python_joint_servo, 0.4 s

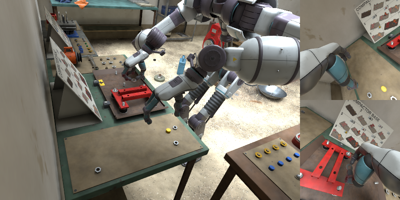R joints 66 24 -59 124 15 -108 69, 600 18 92, -1 -1 -100, 99 -10 -1, 11, tips 25 35 134, 27 77 136, 9 54 86. L joints 117 83 -101 119 62 -51 42, 650 419 175, 0 0 -100, -100 9 0, 97, tips 22 0 153, 33 -117 155, 9 -116 155. Torso joints 452. Base. Camera 979 856 608, -42 -70 -57, -89 44 12
right.servo_j([1.159, 0.428, -1.034, 2.167, 0.255, -1.880, 1.209])
right.gripper.move(0.011)
right.move_thumb(0.025, 0.035, 0.134)
right.move_index(0.027, 0.077, 0.136)
right.move_middle(0.009, 0.054, 0.086)
left.servo_j([2.051, 1.441, -1.765, 2.075, 1.079, -0.899, 0.725])
left.gripper.move(0.097)
left.move_thumb(0.022, 0.000, 0.153)
left.move_index(0.033, -0.117, 0.155)
left.move_middle(0.009, -0.116, 0.155)
torso.move(0.452)
base.move(0.000, 0.000, 0.000)

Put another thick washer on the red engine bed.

right.servo_j([1.243, 0.230, -1.062, 1.909, 0.192, -1.897, 1.269])
right.gripper.move(0.008)
right.move_thumb(0.025, 0.037, 0.133)
right.move_index(0.027, 0.075, 0.135)
left.servo_j([2.052, 1.442, -1.765, 2.075, 1.081, -0.898, 0.724])
left.move_thumb(0.022, 0.001, 0.153)
left.move_index(0.033, -0.116, 0.155)
